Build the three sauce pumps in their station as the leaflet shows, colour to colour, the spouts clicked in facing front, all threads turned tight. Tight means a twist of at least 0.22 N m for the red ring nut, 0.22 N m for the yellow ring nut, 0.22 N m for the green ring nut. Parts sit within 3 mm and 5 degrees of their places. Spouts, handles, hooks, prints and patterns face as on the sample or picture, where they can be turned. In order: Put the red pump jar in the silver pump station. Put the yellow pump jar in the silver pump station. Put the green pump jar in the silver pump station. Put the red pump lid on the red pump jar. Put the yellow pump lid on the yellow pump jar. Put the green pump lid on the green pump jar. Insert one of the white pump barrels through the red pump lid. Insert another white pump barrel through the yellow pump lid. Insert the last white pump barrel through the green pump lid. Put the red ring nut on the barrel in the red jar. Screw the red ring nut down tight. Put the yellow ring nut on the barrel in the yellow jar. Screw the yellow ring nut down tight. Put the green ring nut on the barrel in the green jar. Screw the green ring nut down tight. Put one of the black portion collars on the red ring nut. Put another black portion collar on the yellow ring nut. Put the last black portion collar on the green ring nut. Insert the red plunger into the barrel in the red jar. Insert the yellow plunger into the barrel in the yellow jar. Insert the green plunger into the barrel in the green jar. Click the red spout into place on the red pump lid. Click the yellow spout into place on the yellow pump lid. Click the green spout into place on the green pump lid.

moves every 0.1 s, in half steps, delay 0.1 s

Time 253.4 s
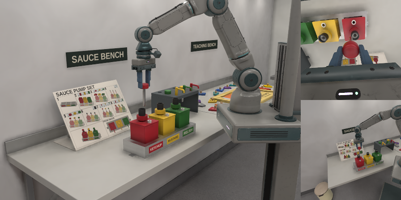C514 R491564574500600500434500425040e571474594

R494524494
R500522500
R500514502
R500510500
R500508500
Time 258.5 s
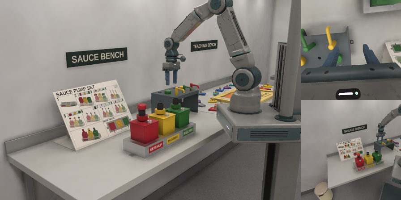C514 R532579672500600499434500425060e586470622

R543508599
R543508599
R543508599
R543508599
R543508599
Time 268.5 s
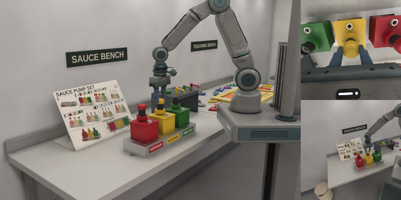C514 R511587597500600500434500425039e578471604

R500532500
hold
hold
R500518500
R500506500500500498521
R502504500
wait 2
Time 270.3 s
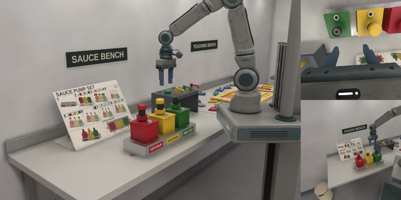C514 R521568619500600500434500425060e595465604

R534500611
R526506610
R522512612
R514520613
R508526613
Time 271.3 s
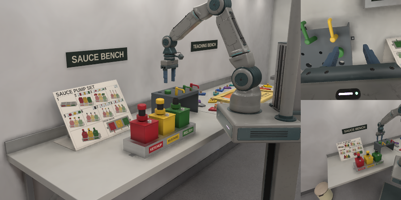C514 R528578677500600500434500425060e586472626

R494540582
R496536558
R497530534
R499518514
hold
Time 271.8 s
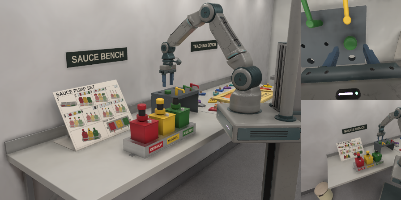C514 R527587693500600500434500425060e579480639

hold
hold
hold
R500512500
R500526500
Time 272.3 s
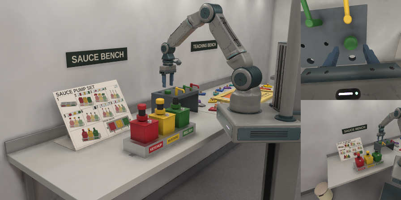C514 R527587693500600500434500425060e579480639

R500538500
R500542500
R500538500
R500528500
R500514498
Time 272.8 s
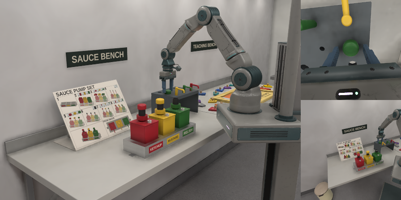C514 R527596693500600500434500425060e576483642

R500504500
hold
R500500500500500500460
R500500500500500500460
R500500500500500500460
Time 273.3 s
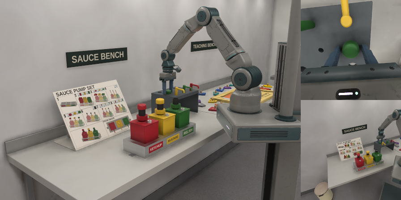C514 R527598693500600500434500425041e575484643

R500500500500500500490
R500496500500500500490
R500482500500500500490
R500462500
R502438500
R502420498
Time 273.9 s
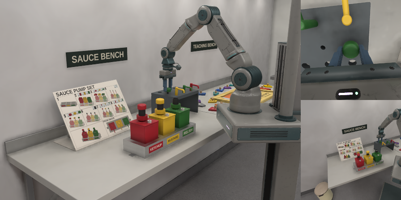C514 R527591693500600500434500425040e577482640

R500408498
R498408494
R497422464
R493438427
R493456401
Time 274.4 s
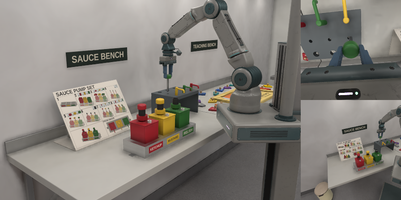C514 R527571689500600500434500425040e583475633

R496470393
R504480392
R512482391
R520482391
R526484392
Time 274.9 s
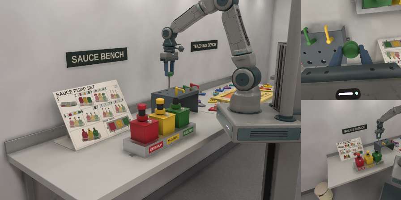C514 R528563658499600501434500425040e595466614

R532486394
R536488396
R533492406
R528498420
R518508441
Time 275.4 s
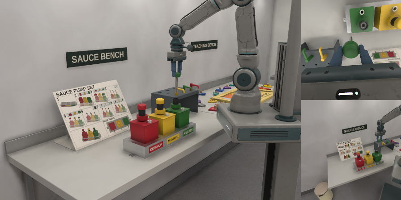C514 R536561633500600501434500425040e609462601

R513514461
R505510482
R502504494
hold
hold
R489500489
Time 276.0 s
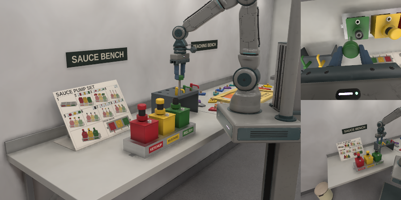C514 R538563627500600500434500425040e611462599

R480500478
R474504470
R476510472
R483518483498500500500
R490524493
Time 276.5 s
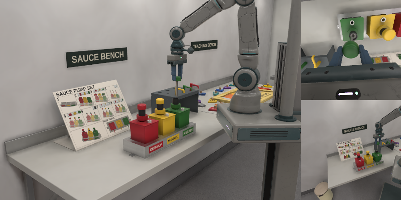C514 R534564622500600500434500425040e608462600

R498520498
R502514500
R502510500
R500510500
R500506500
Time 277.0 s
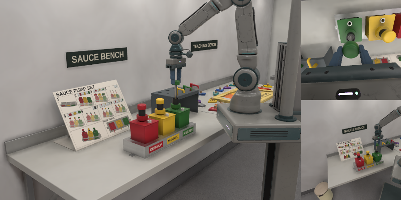C514 R533569621500600499434499425040e604463602

R500502500
hold
hold
R500516500
R500532500
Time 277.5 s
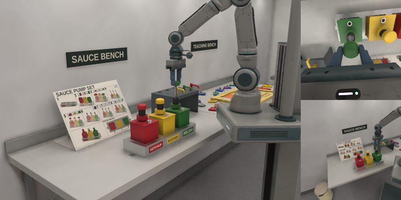C514 R533570621500600500434500425040e604463602

R500544500
R500548500
R500548500
R500548500
R500544500
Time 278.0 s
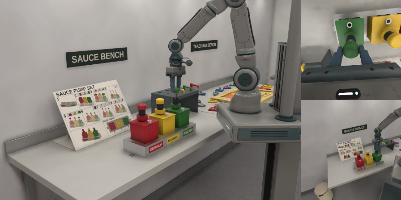C514 R533580621500600499434500425040e599464604

R500538500
R500532500
R500528500
R500520500
hold
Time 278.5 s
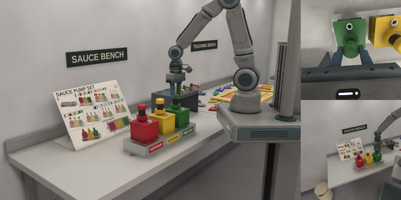C514 R533587621500600499434499425040e593465607

hold
R500504500
R500500500500500500520
hold
hold
hold
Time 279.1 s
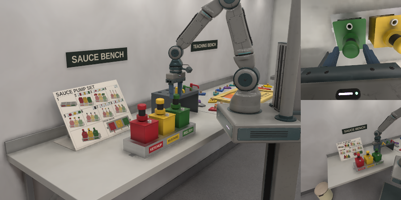C514 R533587621500600499434500425060e593465607

R500496500
R500476500
R504456504500500500480
R528452526500502500500
R554462552500506500500
R571478571500508500500
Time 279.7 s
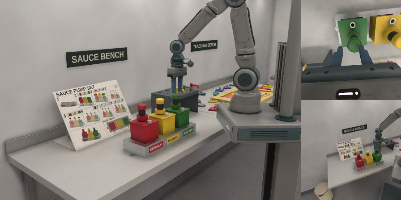C514 R538578627500600500433499426040e602463604

R574490578500510500500
R572498582500510498500
R568500585500508498500
R559500591502508498500
R551500596502508500500
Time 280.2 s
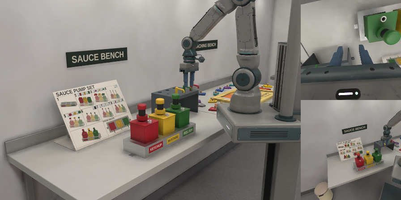C514 R556577648500600499427500432040e608463605

R541500601502508500500
R534500605500508500500
R526498608500508498500
R518498610502508500500e473514560
R510500609502508500500
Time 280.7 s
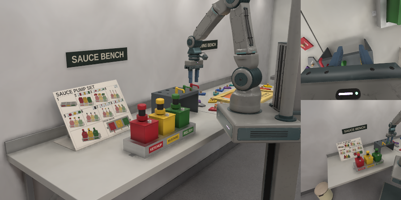C514 R564577673500600499423500437040e604464613

R508500609500508500500
R506500609500506500500
R506502607502506500500
R507504597502506500500
R504508583502504500500
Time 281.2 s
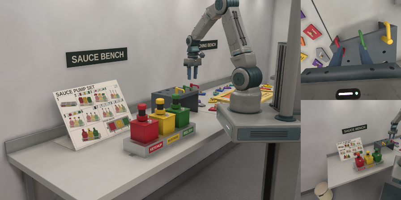C514 R566577701500600500419500441040e596470631

R502514560502504500500
R501518538
R501514518
R500506506500500500500
hold
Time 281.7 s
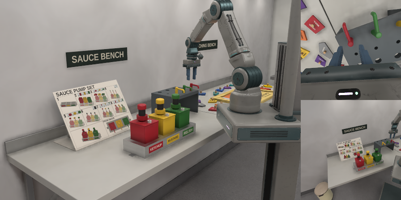C514 R566580712500600500418500443040e592476641

hold
R500518498
R500540498
R500556500500498500500
R500558500
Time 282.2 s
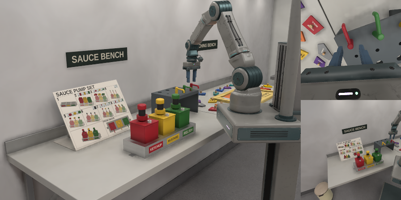C514 R566587712500600500418500443040e591478644

R500552498
R500540500
R500522500
hold
hold
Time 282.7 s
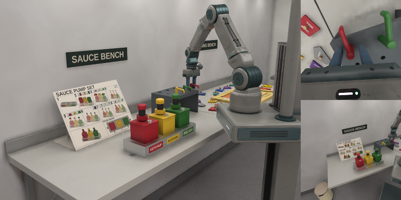C514 R566596712500600500418500443040e589481648

R500500500500500500460
hold
hold
hold
hold
R500492500
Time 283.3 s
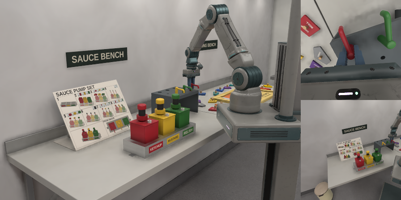C514 R566596712500600500418500443015e589481648

R500482500
R500470500
R500460496
R494438479
R487418459
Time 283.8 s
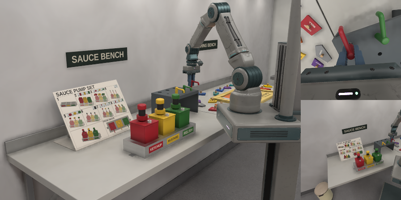C514 R566587711500600500418500443015e591477643

R477420432498500498500
R472434414
R467450403
R465460399
R464468395498500498500
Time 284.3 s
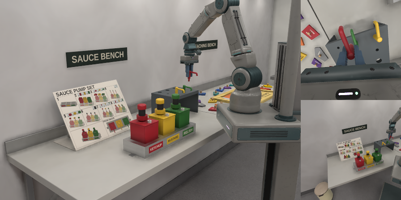C514 R559571692500600500418500443015e596469627

R462474395
R460478395496500500500
R460482395496500500500
R458490395
R456494394
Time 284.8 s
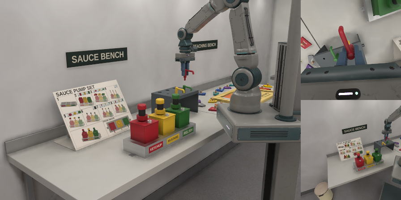C514 R548565662502600498418500443015e603464610

R456498394498500500500
R456500394
R454500394496500498500
R456500394
R456500394
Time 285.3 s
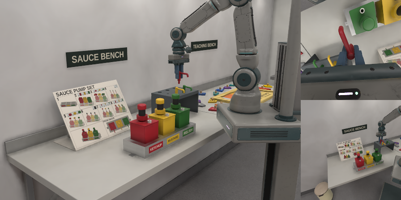C514 R536565634503600497418501443015e605463604

R456500394
R454502394498498500500
R452504396
R452506396496500500500
R449510398
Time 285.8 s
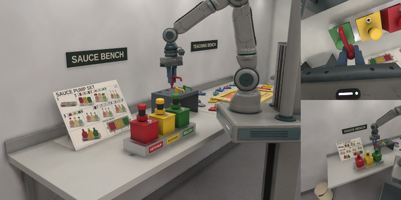C514 R526566609504600496418501442015e601463602

R447516400
R443522403498500500500
R441528405e428522501
R441534409
R438542415
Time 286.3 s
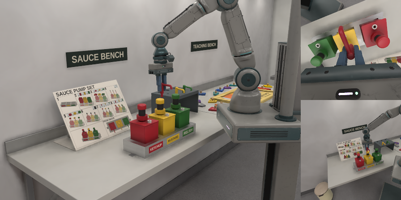C514 R512571584504600495418500443015e586467601

R440550419
R449558432
R462560449
R478552470498500500500
R489542487
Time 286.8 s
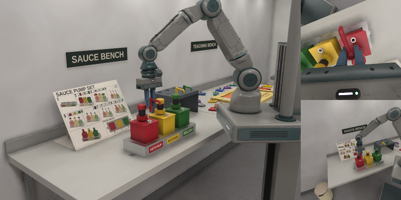C514 R499586565505600494418501443015e564478596

R496524498
hold
R502500500
hold
hold
R500508500500502500500
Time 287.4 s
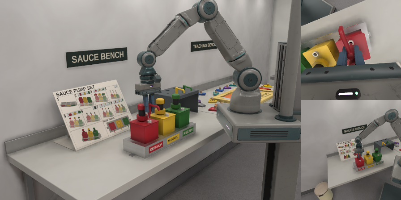C514 R498589565504600494418500443015e562479596

R502518500500504500500
R502522500
R502518500
R500514502
R500514502
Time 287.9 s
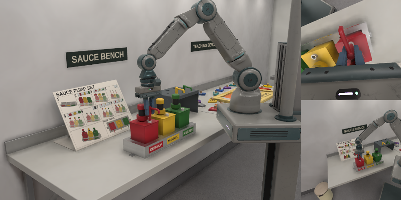C514 R499593565504600494417500444015e560480595

hold
hold
hold
R500506500
R500512500
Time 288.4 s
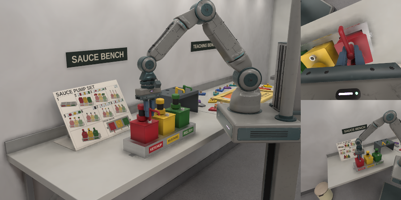C514 R499595565504600494417500444015e560481595

R500516500
R500514500
R500514500
R500522500
R500528500
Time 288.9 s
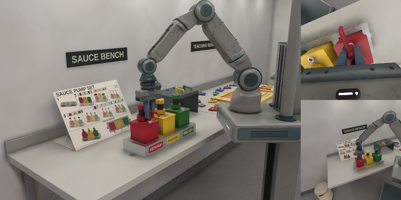C514 R498597565504600494417500444015e558482595

R500530500
R500522500
R500512500
R500502500
R500494500
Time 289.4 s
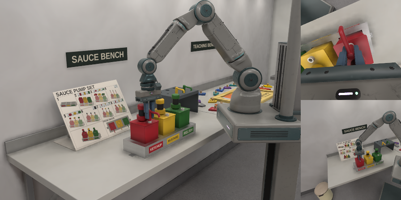C514 R499597565504600494417500444015e559482595

R500492500500500500500
hold
hold
hold
R500504498
R502508498500502500500
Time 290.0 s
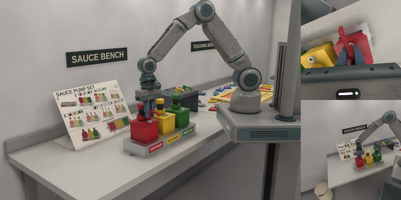C514 R498596565504600494417500444015e559481595

R502506498
R502502498500502500524
hold
R500502498500500500500
hold
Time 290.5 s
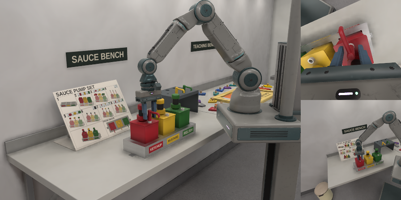C514 R499597565504600494416500445039e559482594

R500498500
R500486500
R500470502
R500450502
R504434504
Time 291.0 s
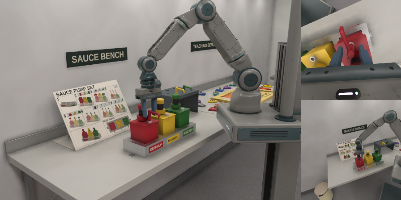C514 R499593565504600494417500445040e560481595

R514424523
R528426548
R543446575502500500500
R553470590
R557490597502500500500
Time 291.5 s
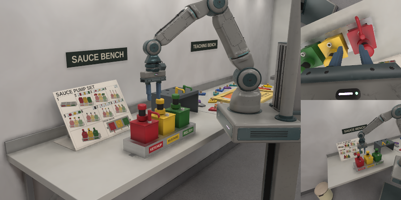C514 R507576578503600495417500445040e577470599

R557498600502498500500
R555500600502498500500
R551500602
R549500602502500500500
R546502604504500500500
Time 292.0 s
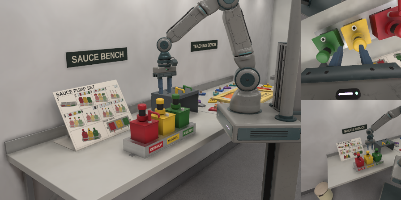C514 R520576605502600496417500444040e591466604

R542502605
R540500607502498500500
R536500609502498502500
R534500609
R530500609502500500500
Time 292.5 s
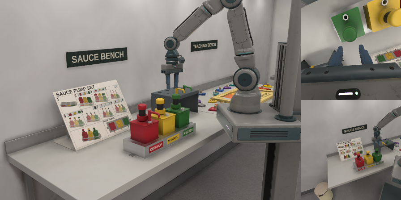C514 R530576630501600497418499443040e595465607

R524500610
R522500612504500500500e493508540
R520500612
R520500612
R518502610502500500500
